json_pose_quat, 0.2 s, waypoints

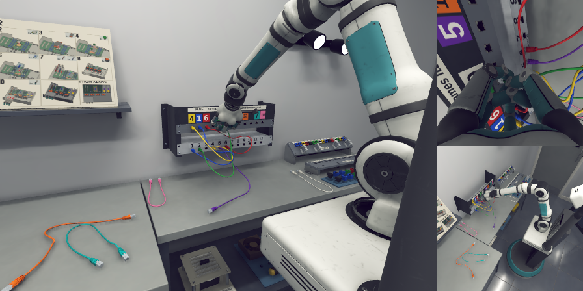R 727 17 1112, 68 -16 -72, -18 91 -37, 10, tips 0 -3 139, -14 4 115, 6 14 140, -12 17 142, 21 7 90. Base. Camera -144 447 1308, 87 -40 -27, -41 -91 2
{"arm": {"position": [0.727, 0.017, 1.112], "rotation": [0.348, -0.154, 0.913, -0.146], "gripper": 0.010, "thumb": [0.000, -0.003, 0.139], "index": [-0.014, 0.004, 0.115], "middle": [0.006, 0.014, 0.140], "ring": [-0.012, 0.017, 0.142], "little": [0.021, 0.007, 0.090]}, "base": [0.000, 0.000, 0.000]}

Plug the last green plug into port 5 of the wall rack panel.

{"arm": {"position": [0.727, 0.015, 1.112], "rotation": [0.347, -0.154, 0.913, -0.146], "gripper": 0.000, "thumb": [0.000, 0.013, 0.124], "index": [-0.019, 0.007, 0.107], "middle": [0.005, 0.004, 0.135], "ring": [-0.009, 0.004, 0.136], "little": [0.020, 0.006, 0.093]}}
